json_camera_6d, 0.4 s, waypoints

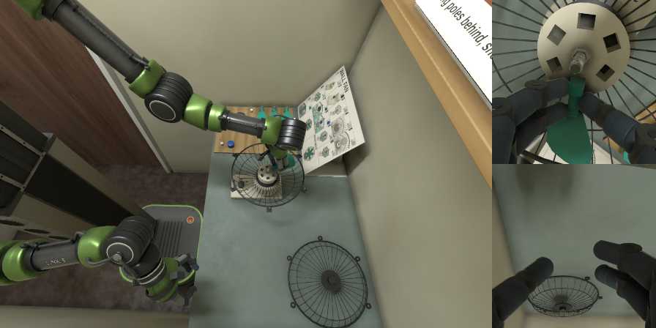R -147 310 594, 34 43 84, -18 -84 51, 34, tips 0 -26 146, 12 25 146, -12 25 147. L 113 6 824, 11 59 80, -52 -65 55, 6, tips 0 12 145, 12 -11 146, -12 -12 146. Base. Camera 877, 0 -51 -86
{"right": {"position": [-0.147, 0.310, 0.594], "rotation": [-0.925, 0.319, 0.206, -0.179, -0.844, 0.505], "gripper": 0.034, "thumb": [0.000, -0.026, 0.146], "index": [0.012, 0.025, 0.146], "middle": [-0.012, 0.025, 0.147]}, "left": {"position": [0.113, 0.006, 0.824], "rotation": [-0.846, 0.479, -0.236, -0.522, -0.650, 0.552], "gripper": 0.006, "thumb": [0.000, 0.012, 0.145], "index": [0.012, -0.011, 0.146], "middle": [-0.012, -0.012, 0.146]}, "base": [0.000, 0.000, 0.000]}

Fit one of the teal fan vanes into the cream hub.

{"right": {"position": [-0.147, 0.309, 0.594], "rotation": [-0.926, 0.319, 0.203, -0.180, -0.843, 0.507], "gripper": 0.033, "thumb": [0.000, -0.027, 0.145], "index": [0.012, 0.025, 0.147], "middle": [-0.012, 0.025, 0.147]}, "left": {"position": [0.113, 0.006, 0.823], "rotation": [-0.847, 0.473, -0.241, -0.521, -0.653, 0.549], "gripper": 0.010, "thumb": [0.000, 0.014, 0.145], "index": [0.012, -0.014, 0.147], "middle": [-0.012, -0.014, 0.146]}, "base": [0.000, 0.001, 0.000]}
